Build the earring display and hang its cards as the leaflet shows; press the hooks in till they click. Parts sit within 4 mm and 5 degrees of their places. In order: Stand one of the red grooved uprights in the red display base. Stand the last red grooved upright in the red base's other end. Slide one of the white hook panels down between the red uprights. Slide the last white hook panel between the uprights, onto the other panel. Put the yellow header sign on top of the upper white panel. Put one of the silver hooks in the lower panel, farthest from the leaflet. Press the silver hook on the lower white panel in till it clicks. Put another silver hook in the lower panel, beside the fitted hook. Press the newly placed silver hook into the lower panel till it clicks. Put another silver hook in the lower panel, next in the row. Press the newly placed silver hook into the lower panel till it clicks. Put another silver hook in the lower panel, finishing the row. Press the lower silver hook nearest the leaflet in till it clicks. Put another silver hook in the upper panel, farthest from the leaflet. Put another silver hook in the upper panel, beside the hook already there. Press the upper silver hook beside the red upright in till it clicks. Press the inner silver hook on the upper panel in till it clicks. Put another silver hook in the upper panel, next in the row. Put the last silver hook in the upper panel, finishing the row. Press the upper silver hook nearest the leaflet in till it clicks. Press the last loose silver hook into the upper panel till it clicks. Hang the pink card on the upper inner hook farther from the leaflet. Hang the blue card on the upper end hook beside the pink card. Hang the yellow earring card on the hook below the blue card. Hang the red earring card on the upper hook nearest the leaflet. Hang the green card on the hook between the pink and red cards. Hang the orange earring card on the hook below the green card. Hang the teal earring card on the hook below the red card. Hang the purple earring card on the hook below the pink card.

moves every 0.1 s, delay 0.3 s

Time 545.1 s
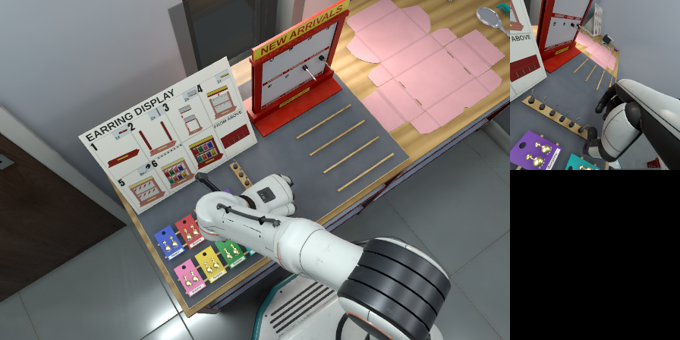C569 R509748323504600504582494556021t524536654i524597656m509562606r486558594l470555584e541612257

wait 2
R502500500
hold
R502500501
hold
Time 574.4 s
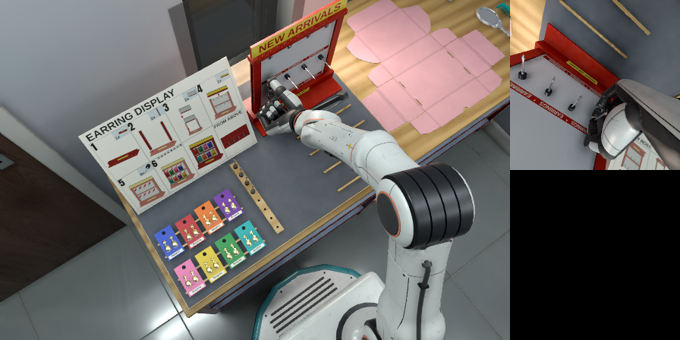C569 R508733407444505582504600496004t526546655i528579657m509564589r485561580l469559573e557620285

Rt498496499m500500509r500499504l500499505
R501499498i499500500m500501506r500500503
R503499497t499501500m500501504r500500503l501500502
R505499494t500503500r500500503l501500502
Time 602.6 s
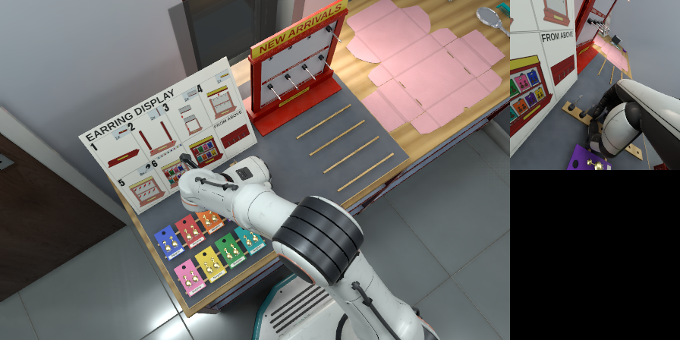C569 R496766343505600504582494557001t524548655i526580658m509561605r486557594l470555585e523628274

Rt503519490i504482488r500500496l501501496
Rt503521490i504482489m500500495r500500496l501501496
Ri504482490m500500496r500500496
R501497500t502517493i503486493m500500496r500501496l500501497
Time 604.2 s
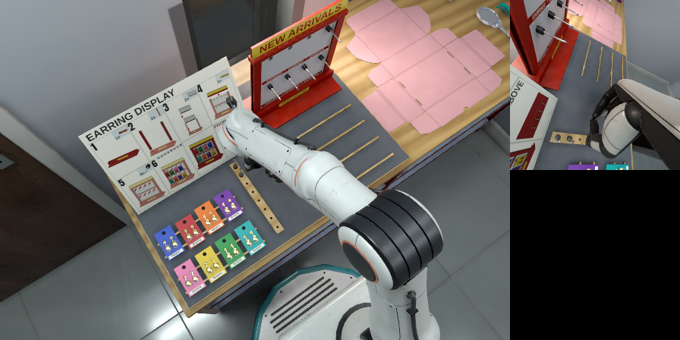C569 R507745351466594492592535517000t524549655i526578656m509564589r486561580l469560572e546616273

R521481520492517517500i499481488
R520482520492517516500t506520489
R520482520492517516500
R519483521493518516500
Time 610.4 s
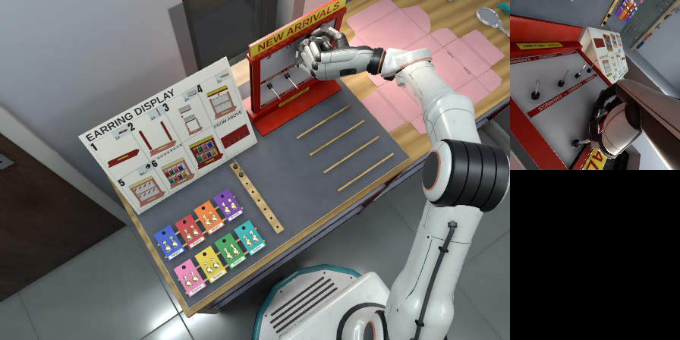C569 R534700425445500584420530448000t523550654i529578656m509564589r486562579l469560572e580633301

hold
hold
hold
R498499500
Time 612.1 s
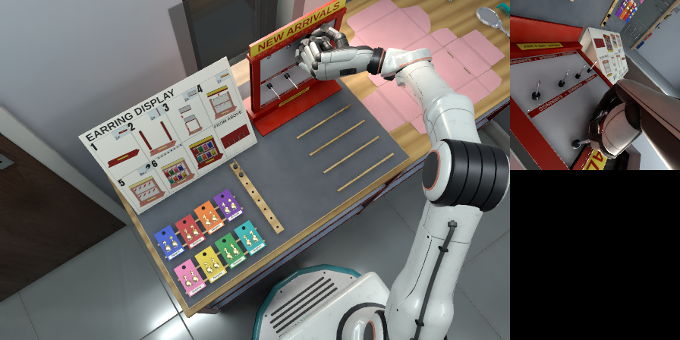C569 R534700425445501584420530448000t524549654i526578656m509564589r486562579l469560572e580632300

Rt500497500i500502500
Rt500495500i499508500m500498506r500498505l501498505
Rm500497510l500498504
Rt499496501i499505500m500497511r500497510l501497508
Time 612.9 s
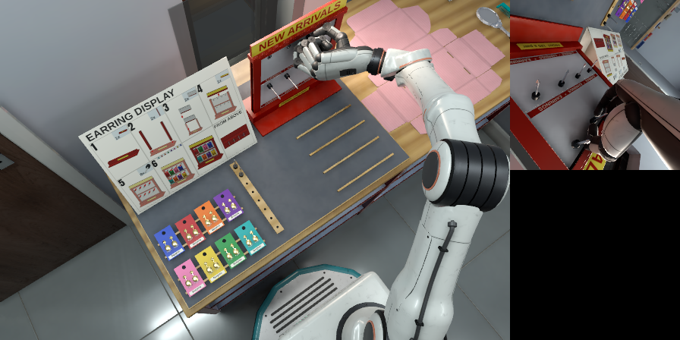C569 R534700425445500584420530448009t525543654i525587656m509561600r486558588l469556580e580632300

Rt499499501l500500502
Rr500499502l500500502
R501498497r500499502
R502498496l501499501
R504499493r500499501l501499501
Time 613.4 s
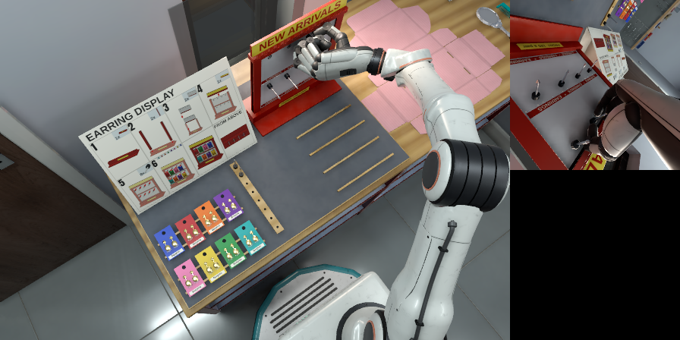C569 R534700425446500584420530448010t525543654i525588656m509562605r486559592l469557583e580632300

R506500488t500501500
R510499483t500502500
R513499480t500504499
R513499479
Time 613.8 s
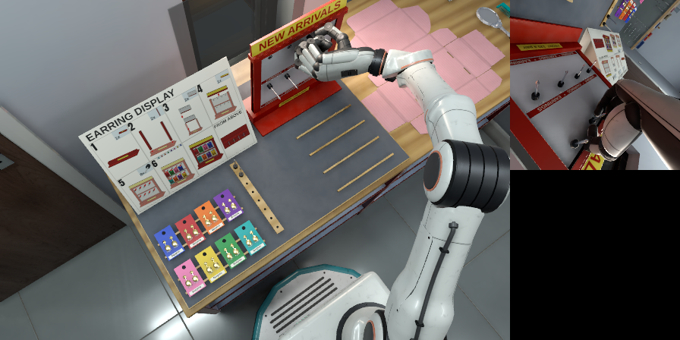C569 R535700423445500584420530448011t524542655i525588656m509562605r486557593l470556584e581631299

R512499481t500502500
R509498485
R506499490
hold
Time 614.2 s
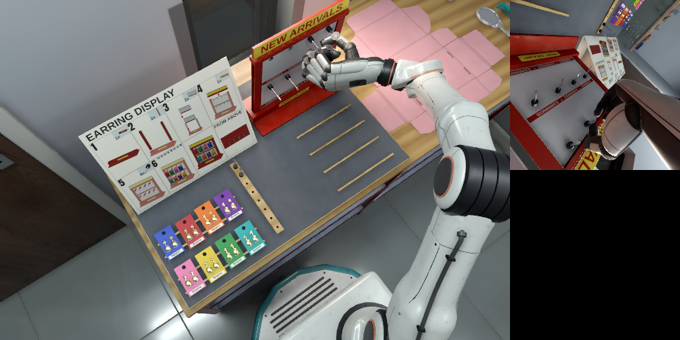C569 R540700415446500584420530448008t524546654i525588656m509562605r486557594l470555584e583627294

hold
R500499499
hold
Ri502494502m499494499r500496501l502498502
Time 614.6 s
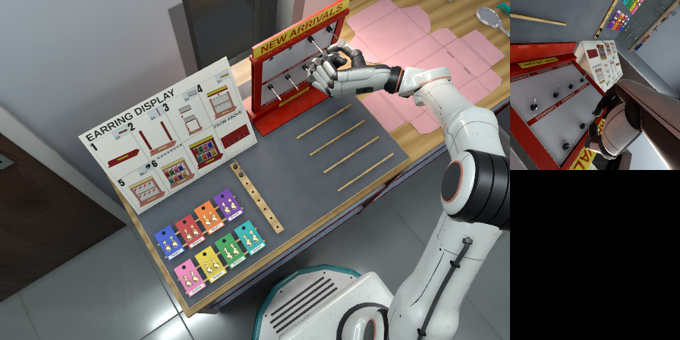C569 R543700412445500584420530448007t524546655i525588656m509562605r486557594l470555584e583626293

Rm499500506r499501508l501501506
Ri502497503m499502508r498501508l499501507
Ri502502504m499502508r498501508l498500507
Ri502504504m499503508r498502508l499501507
Ri502504504m499504508r499502508l499502507
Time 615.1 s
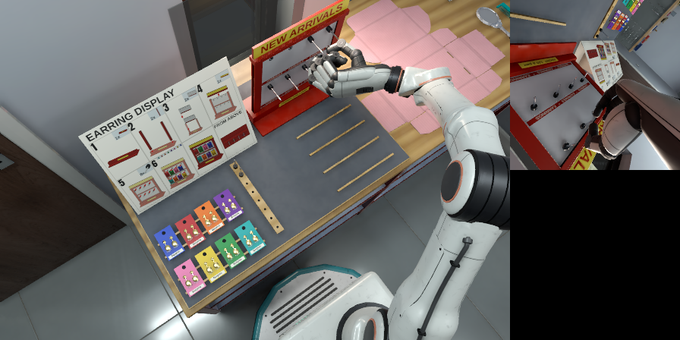C569 R543700412445500584420530448003t524546655i527583658m508559608r486556598l471555588e583626293

Ri501504504m500504508r500503508l499502507
Rm500504508r500503508l499502507
Ri500503503m500505508r500504508l499503507
Ri500503503m500505508r500504508l499503507
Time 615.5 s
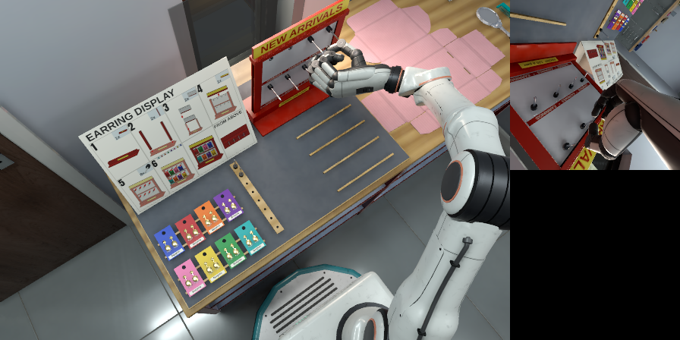C569 R543700412445500584420530448008t524546655i529587663m507564619r484558609l468557597e583626293

Ri500504503m500506508r500505508l499504507
Ri500504503m500506508r500505508l500504507
Ri500504503m499507508r500506508l500505506
Ri500503503m499507508r500506508l500505506
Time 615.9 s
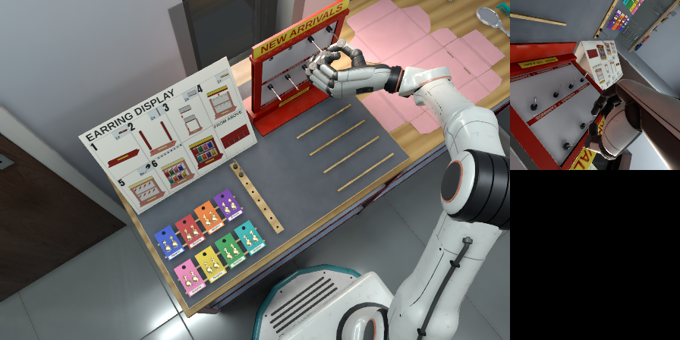C569 R543700412445500584420530448013t524546655i529591668m507570629r484563619l467560607e583626293

R501497497502499499500i500504503m500508507r499506507l500506506
R502495495505497496500i500504503m500508507r499507507l501506506
R504492493510495493500i500505502m500508507r500507507l500504505
R505490493514493491500i500505502r500508507l501503504
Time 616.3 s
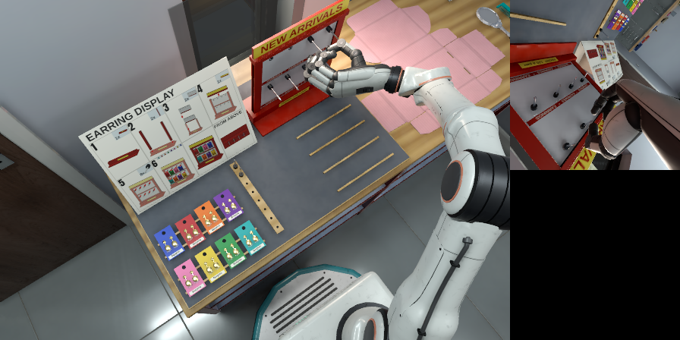C569 R543700412445500584420530448020t524546655i529596672m507578640r484570629l466565615e583626292

R505490493517492489500i500505502m500503505r500508506l500502504
R503490494519491488500m500502504r500506506l501502504
R503490495519491488500i500503502m500501504r500504505l500501503
R503490495519491488500i500503502m500502504r500502504l500501503
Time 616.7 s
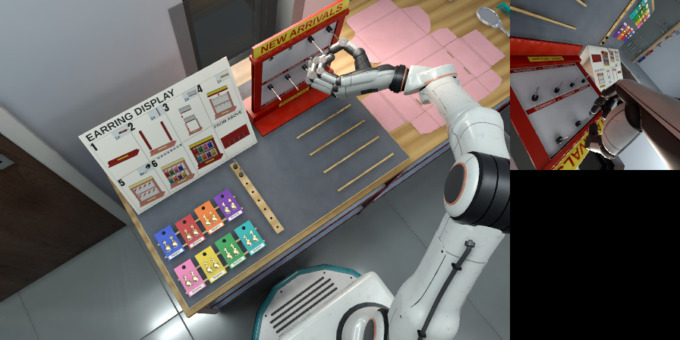C569 R544696409438493578429548448027t524546655i529602675m507587648r483579638l467571621e584624290

R503489495519490488500i500504502m500502504r500502504l500501503
R503489496518490488500m500502504r500502504l501501503
R503489496518490488500m500502504r500502504l501501503
R503489496519490489500m500502504r500502504l500502503
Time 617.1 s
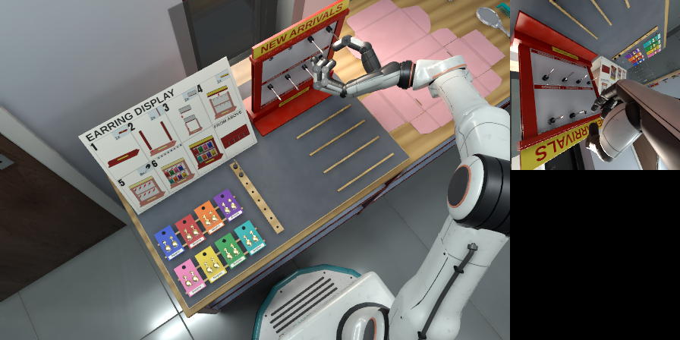C569 R545692407425484565447574458031t524546655i529607677m507589653r483584645l467573626e584623289

R502488497519490489500m500502504r500502504l500502503
R501488497519489489500m500502504r500502504l500502503
R501487497518489489500m500502504r500502504l500502503
R501487497518489489500m500502504r500502504l500502503
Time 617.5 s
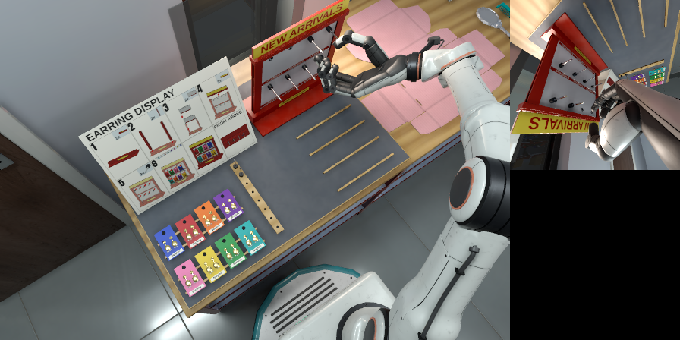C569 R546687405413482547467591475033t524546655i529609678m507592658r483587650l468574630e585623288

R500486498519489490500m500503504r500503504l500502503
R499486498518489490500m500503504r500503504l500502503
R499486499518488490500m500503504r500503504l500502503
R499485499518488489500m500503503r500503503l500502503
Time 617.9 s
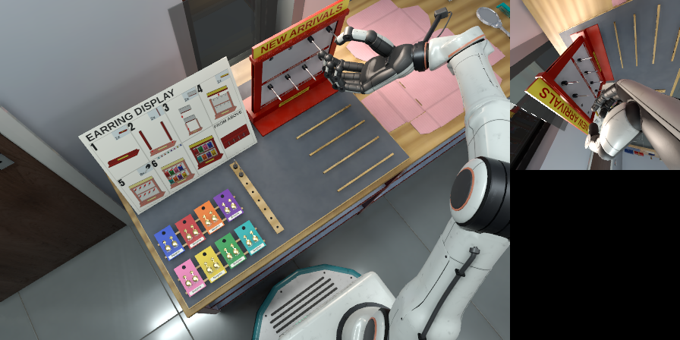C569 R546682403404487526486599498034t524546655i529609678m507595664r483590655l467577634e584622288

R498486500518488489500m499503503r500503503l501502503
R497484500518487490500m499503503r500504503l501502503
R497485501518487490500m500503503r500503503l500502503
R496486502518487490500m500503503r500503503l500503503
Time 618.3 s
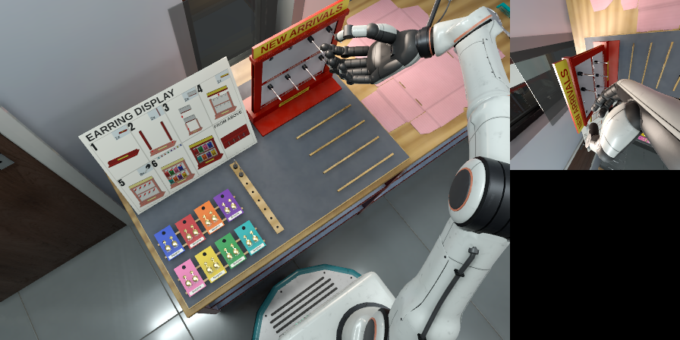C569 R545677402400498506500597524037t524546655i529609678m506599669r483594660l467580638e583622288

R495486502517487490500m500503503r500503503l500503503
R494486503517487490500m500503503r500503503l500503503
R493486505517487490500m500504503r500503503l500503503
R492488506517487490500m500504503r500503503l500503502
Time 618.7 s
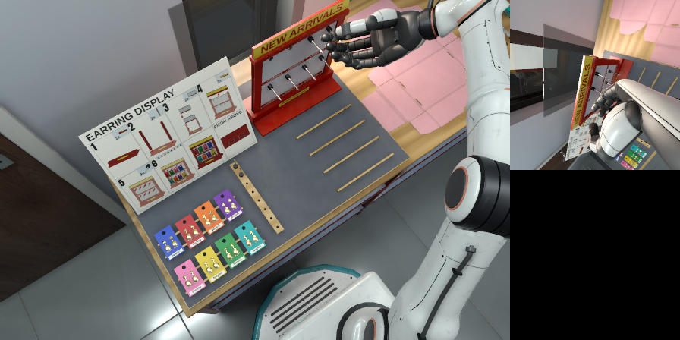C569 R544672402402515487507586551039t524546655i529609678m506603673r483598664l468583642e582623289

R491490507517486490500m500504503r500504503l500503502
R491490507517486490500r499504503l500503502
R490492508516486490500r499504502l500503502
R491494508516486489500r500504502l500503502
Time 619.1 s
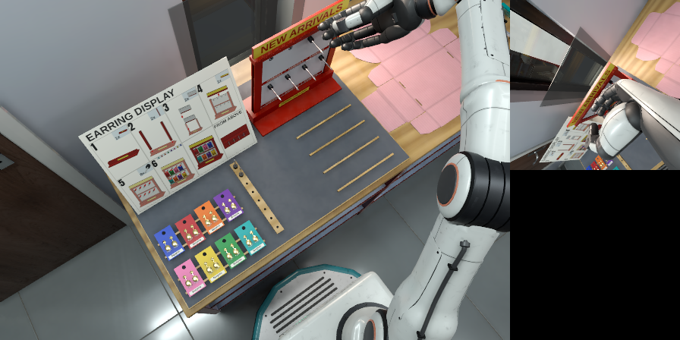C569 R542668404410536473506569572041t524546655i529609678m506608677r483602668l468587645e580625293

R490495509516486489500r500504502l500503502
R491496508516486489500r500503502l500503502
R490498507516486489500r500502501l500503502
R491499507515486489500l500503502
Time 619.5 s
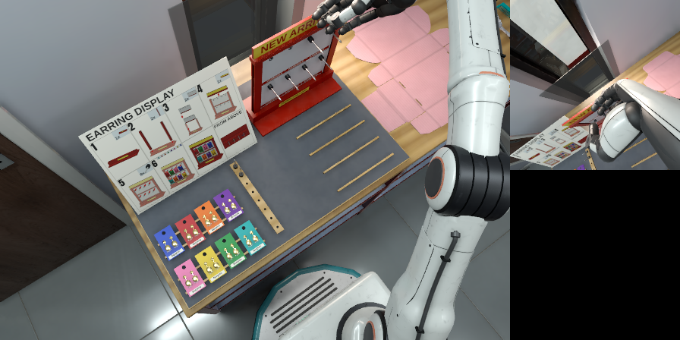C569 R538667408426557466497548587042t524546655i529609678m506610678r482608671l468591648e577629297

R490500507515485489500l500503502
R491502507515485489500l499504502
R491502507515486488500l499504502
R492502506515486488500l499504501
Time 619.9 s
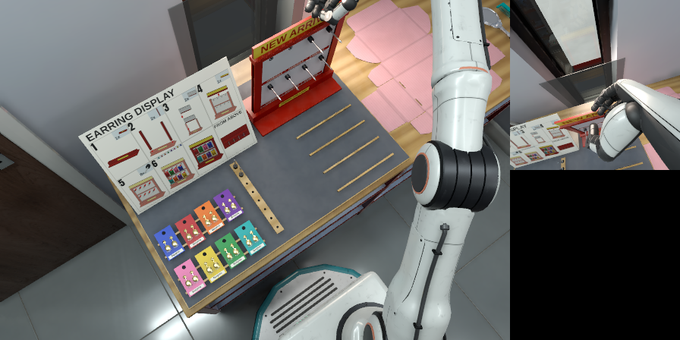C569 R535667412445577467483528594042t524546655i529609678m506610678r482610673l467595651e574632300

R492504504514485488500l500504501
R493505504514486488500l500504501
R493506503513487489500l500503501
R494506501511488489500l500503501
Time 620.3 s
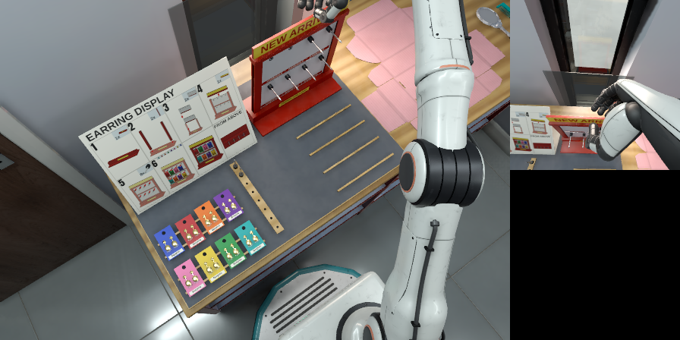C569 R533670416467591476465512593042t524546655i529609678m506610678r482610673l466600653e569632301

R495506500510490490500l500503501
R497505499509491492500l499503501
R498504498507492493500l499504501
R498504499506494494500l499504501
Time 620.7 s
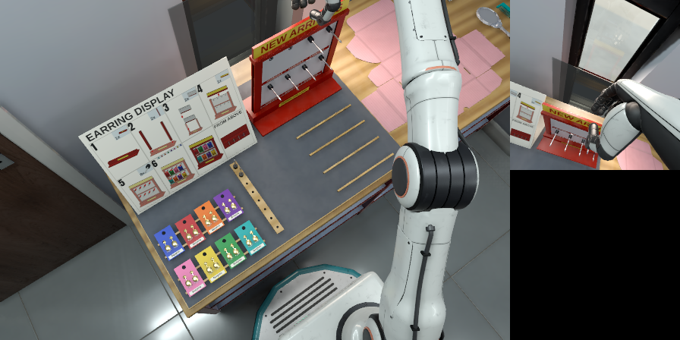C569 R531673418488599489448503586042t524546655i529609678m506610678r482610673l466604654e566629298

R499502499504496497500l500504501
Rl500504500
R501498498500500500500l500505500
Rl499505500
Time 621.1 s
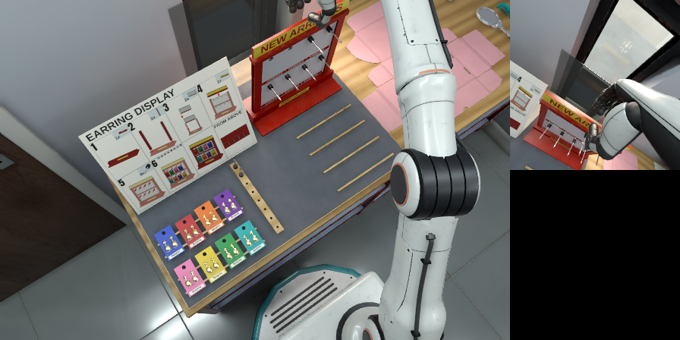C569 R531676419498600498440500580042t524546655i529609678m506610678r482610673l465610655e565626295

hold
R500499499l499503500
R499500499501499499500l499504500
hold
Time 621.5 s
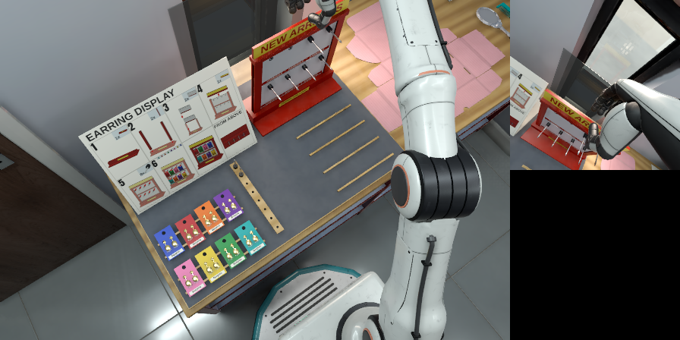C569 R531676419499600499439500579042t524546655i529609678m506610678r482610673l464616656e565626294

R500500498501499499500l500503500
Rl500504500
hold
Rl499505499
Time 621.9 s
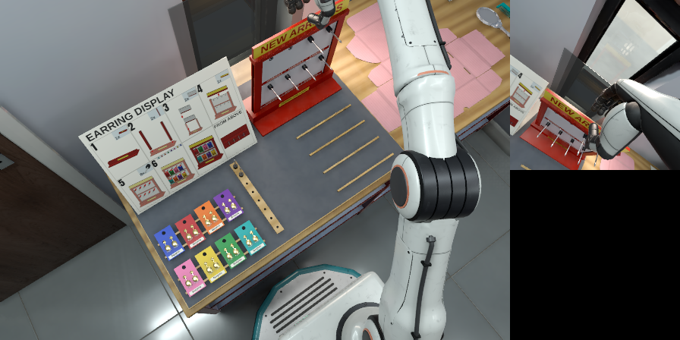C569 R531676419500600500438500578042t524546655i529609678m506610678r483610673l463620656e565626294

Rl499507498
Rl499507498
hold
Rl499503499
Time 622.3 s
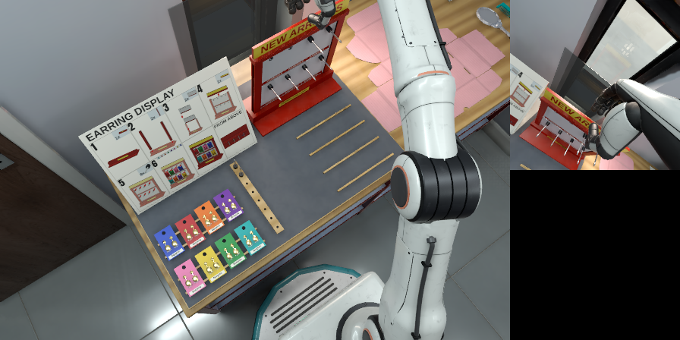C569 R531676419500600500438500578042t524546655i529609678m506610678r483610673l462626655e565626294

Rl499503499
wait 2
R506508503
R513518509
R520526513
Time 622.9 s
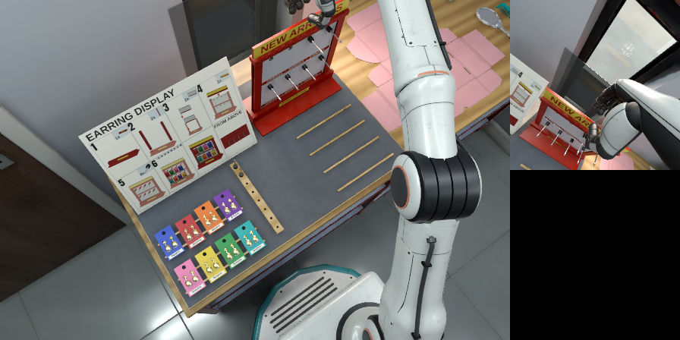C569 R531676419500600500438500578042t524546655i529609678m506610678r483610673l461633653e565626294

R523528514
R523527513501500501500
R522526513
R520524512
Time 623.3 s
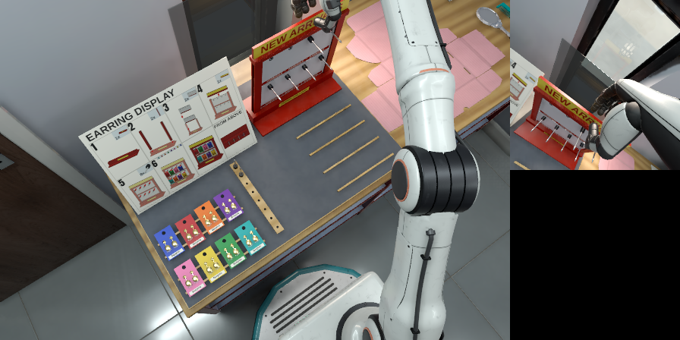C569 R538686424500600500438500578042t524546655i529609678m506610678r483610673l461633653e567630299

R519521512
R515513509
R510506505
R504503502
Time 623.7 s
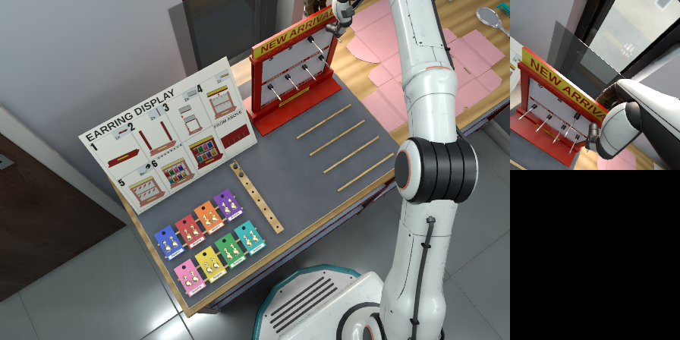C569 R547697431499600500438499578042t524546655i529609678m506610678r483610673l461633653e571636304

R500503501
R498504501
R498504501
R497502502
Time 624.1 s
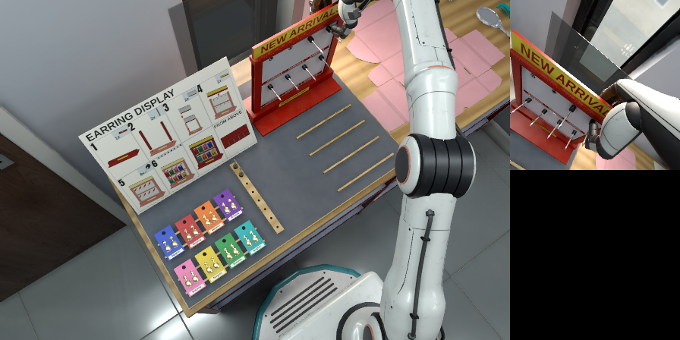C569 R550700433499600500438499578042t524546655i529609678m506610678r483610673l461633653e572638306

R496500504
R496500503
hold
hold
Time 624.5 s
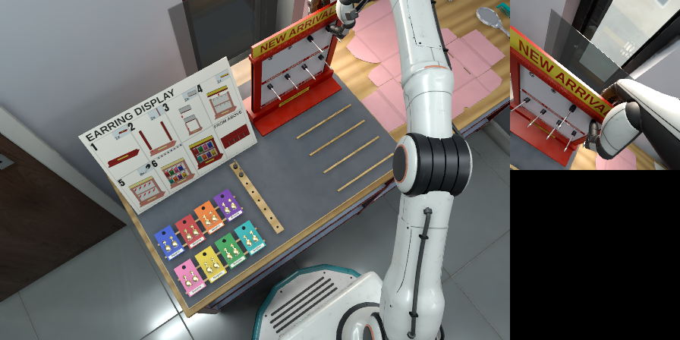C569 R548701434499600500438499578042t524546655i529609678m506610678r483610673l461633653e571641308

hold
Ri501488501m500487501r499486501
Ri502480497m499481496r498479495
Ri502478496m500479493r499479495
Ri500478494m501479492r501480493
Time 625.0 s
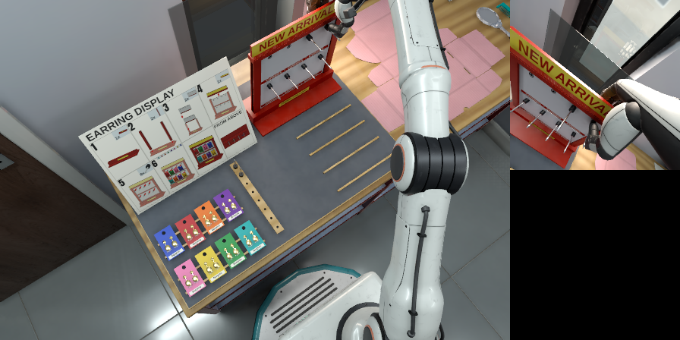C569 R548701435500600500438499578043t524545655i529609678m506610678r482610673l461633653e571641308

Ri499479492m501481490r502481491
Ri498480491m501482489r502481491
Ri498480490m501482488r502482490
Ri498481490m501483488r502483489
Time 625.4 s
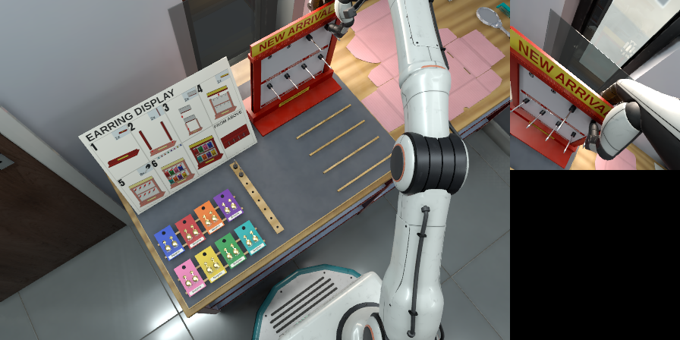C569 R548701435500600501438499578016t524545655i531582674m506583671r482584667l460633653e571641308

Ri498481489m500483487r503483489
Rt500507496m499485488r502486491
Ri497485491m500488490r502488493
Rr500490494
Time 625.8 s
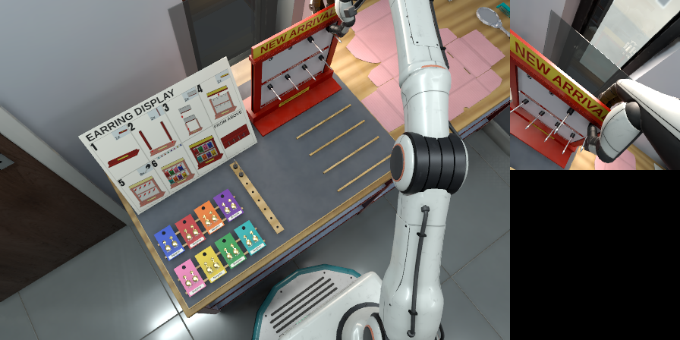C569 R548700435500600500437500578011t525540658i531573670m508572664r482574661l459633653e571642309

R500505499501501500500m501489492
Rt500502500i500503502m499503505r500504503
Rt500501500i501515504m499518510r502516505
Ri502516504m499519510r502517506
